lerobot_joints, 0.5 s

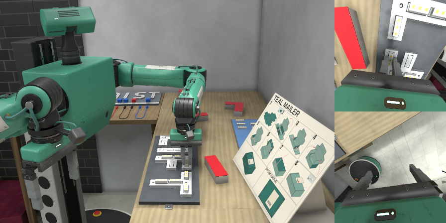R joints -24 88 50 109 97 -116 19, 405 -563 222, 0 0 -100, 0 -100 0, 110. L joints 87 14 -91 96 87 -88 9, 536 -41 35, 0 0 -100, -96 -28 0, 11. Torso joints 517. Base. Camera 862 -1034 606, -35 87 -34, 93 35 -4
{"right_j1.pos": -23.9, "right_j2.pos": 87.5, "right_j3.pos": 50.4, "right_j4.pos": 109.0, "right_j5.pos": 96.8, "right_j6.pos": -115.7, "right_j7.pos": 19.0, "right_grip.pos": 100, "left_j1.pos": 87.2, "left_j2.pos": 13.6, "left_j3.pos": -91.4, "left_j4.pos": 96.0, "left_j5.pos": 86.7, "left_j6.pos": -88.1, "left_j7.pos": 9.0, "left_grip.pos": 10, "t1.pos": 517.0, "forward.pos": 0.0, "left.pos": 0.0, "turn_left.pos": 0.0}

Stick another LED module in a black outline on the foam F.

{"right_j1.pos": -23.9, "right_j2.pos": 87.5, "right_j3.pos": 50.4, "right_j4.pos": 108.9, "right_j5.pos": 96.8, "right_j6.pos": -115.7, "right_j7.pos": 19.0, "right_grip.pos": 100, "left_j1.pos": 87.2, "left_j2.pos": 13.6, "left_j3.pos": -91.4, "left_j4.pos": 96.0, "left_j5.pos": 86.7, "left_j6.pos": -88.2, "left_j7.pos": 8.9, "left_grip.pos": 21, "t1.pos": 516.8, "forward.pos": 0.0, "left.pos": 0.0, "turn_left.pos": 0.0}
